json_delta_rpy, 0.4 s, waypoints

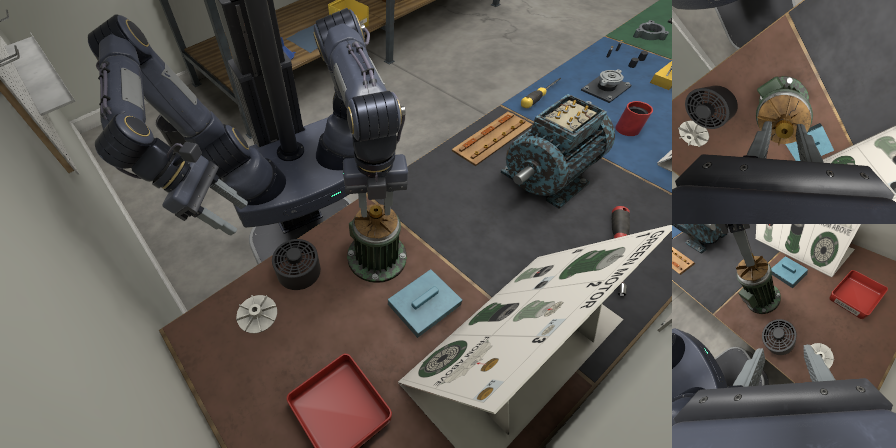R 419 -240 210, 36 51 -78, 82 -58 0, 56. L 511 16 173, -1 0 -100, 41 91 0, 35. Base. Camera 976 -234 795, -59 21 -78, 43 90 -9

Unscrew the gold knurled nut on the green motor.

{"right": {"position": {"x": -0.1, "y": 0.0, "z": 0.0}}, "left": {"position": {"x": 0.0, "y": 0.6, "z": -0.6}, "rotation": {"roll": -0.2, "pitch": -0.1, "yaw": -52.2}}, "base": {"forward": -0.4, "left": -0.1, "turn_left": 0.0}}
